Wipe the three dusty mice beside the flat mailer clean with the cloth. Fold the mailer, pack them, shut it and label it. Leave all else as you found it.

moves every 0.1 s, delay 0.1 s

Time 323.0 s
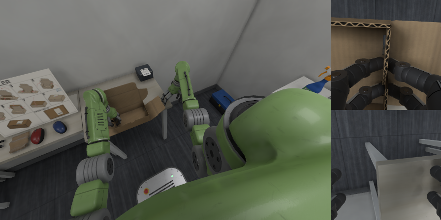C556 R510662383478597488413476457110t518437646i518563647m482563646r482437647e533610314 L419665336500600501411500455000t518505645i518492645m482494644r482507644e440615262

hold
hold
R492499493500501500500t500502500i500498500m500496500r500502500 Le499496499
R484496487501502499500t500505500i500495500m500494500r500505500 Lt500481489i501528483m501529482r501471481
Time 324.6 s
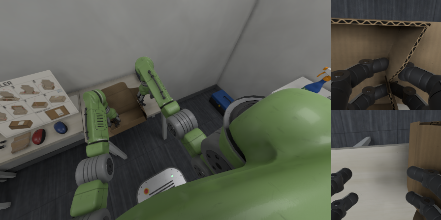C556 R470645363496600503410497457067t518452646i518535646m482534646r482455646e515603300 L419667336500600501410500455000t518509646i518496644m482497643r482510646e439616263

R480517489505500499500t500506500i500495500r500505500 Li500528481m500526482r500468481
R486519491504500500500t500505500i500496500m500496500r500505500
R490522493503500500500t500505500i500496501m500495500r500505500
R493523495502500501500t500505500m500496500r500505500e499518495 Le499500500
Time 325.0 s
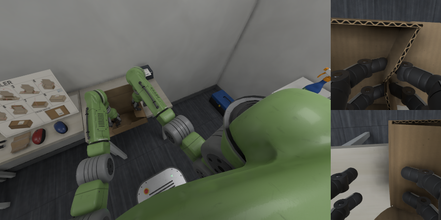C556 R463652360496600508410500457050t518459646i518525645m482528646r482461646e513608297 L419667337499600501411500455000t518508646i518495644m482497643r482510646e440616263

R496523497t500505500i500498501m500496500r500505500
R498522499501500500500t500505500i500498501m500496500r500505500
R502520500t500505500i500503501m500496500r500505500 L501503499
R505517501t500505500i500502501m500496500r500505500 L501502499
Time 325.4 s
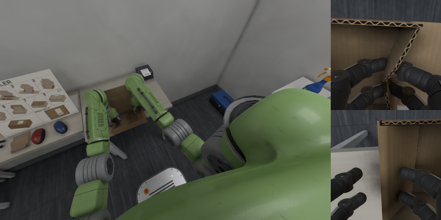C556 R462660359496599510410500457043t518465646i518524646m482523646r482467646e514613296 L419666336499600500411500455000t518508646i518495644m482497643r482510646e440614263

R506513502t500505500m500496500r500505500 L501501498
R506511503t500504500i500501500m500501500r500505500 L501500498i500529480m500527481
R507508503t500505500r500505500
R507506502t500504500r500505500 L500500499
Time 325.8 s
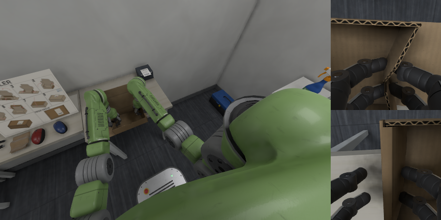C556 R463663360495599510410500457041t518471646i518528646m482526647r482473646e515615295 L420666336500600500411500455000t518508646i518495644m482497643r482510646e440614262

R507505502t500504500i500500501m500499500r500505500 Lt501477487
R507505502t500504500i500500501m500499500r500505500 Lm500528481
R508505502t500504500i500499500m500499500r500505500 Li500530480
R508504502t500504500i500498499m500499500r500505500 Lr500469482
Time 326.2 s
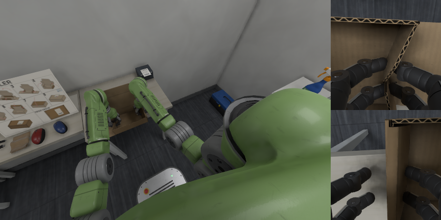C556 R464664360495599510410500457040t518476646i518532647m482530647r482478646e516615295 L420666336500600500411500455000t518508646i518495644m482497643r482510646e440614263

R508504502t500504500i500498499m500499500r500505500
R507504502t500504500i500499500m500499500r500505500
Rt500504500i500499500m500499500r500505500
Rt500504500i500499500m500499500r500505500
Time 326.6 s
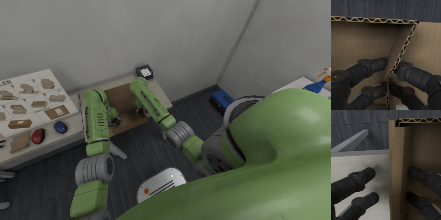C556 R465664361495599510410499457038t518481646i518535647m482534647r482484646e516615295 L419666336500600500411500455000t518508646i518495644m482497643r482510646e440614263

Rt500504500i500499500m500499500r500505500
Rt500504500i500499500m500499500r500505500
Rt500504500i500499500m500499500r500505500
Rt500504500i500499500m500499500r500505500
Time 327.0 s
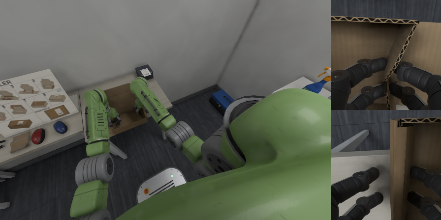C556 R465664361495599510410500457035t518486646i518537647m482536647r482490647e516615295 L419666336500600500411500455000t518508646i518495644m482497643r482510646e440614263

Rt500504500i500499500m500499500r500505500
Rt500504500i500499500m500499500r500505500
Rt500504500i500499500m500499500 Li500530479m500528480
Rt500504500i500499500m500499500
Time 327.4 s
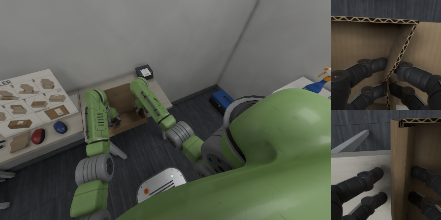C556 R465665361495599510410500457031t518491646i518538647m482537647r482495647e516615295 L419666336500600500411500455000t518508646i518495644m482497643r482510646e440614262

Rt500504500i500499500m500499500
Rt500502499i500495499m500495499r500505498
Rt500508495i500482497m500482497r500515492
Rt500515491i500470492m500470492r500525484
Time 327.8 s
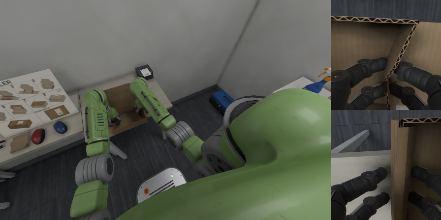C556 R465665361495599510410500457024t518496645i518536646m482534646r482500645e516616295 L419666336500600500411500455000t518508646i518495644m482497643r482510646e440614262

Rt500518488i500463488m500464488r500529479
Rt500515491
Ri500471490m500470489
Rt500510494i500481494m500478493
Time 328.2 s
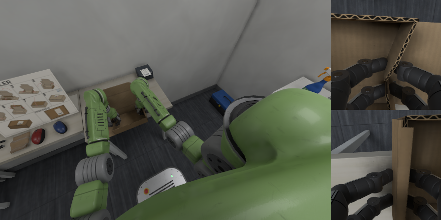C556 R466665361495599510410500457004t518504641i518523644m482523644r482504643e516616295 L419666336500600500411500455000t518508646i518495644m482497643r482510646e440614262

Rm500478492
Ri500480493 Lt501477488i499530478m499528479r499469483
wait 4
R500501499t500504498i500487496m500485495r500517489
R499502498499499499500t500501500i500493499m500490498r500512493
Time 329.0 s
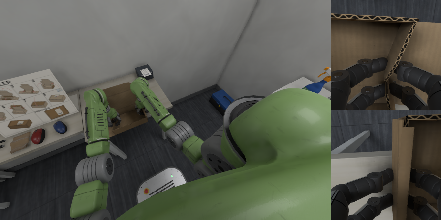C556 R466665361495599510410500457004t518504641i518524644m482524644r482504643e516616295 L419666336500600500411500455000t518508647i518496644m482497643r482510646e440614262

R499504498497499499500t500499501i500496500m500494499r500509495
R499507498496500498500t500498501i500499500m500497499r500507496
R500511498496500498500t500497501i500501500m500499500r500505497
R500513498495500498500t500497501i500502500m500500501r500504498
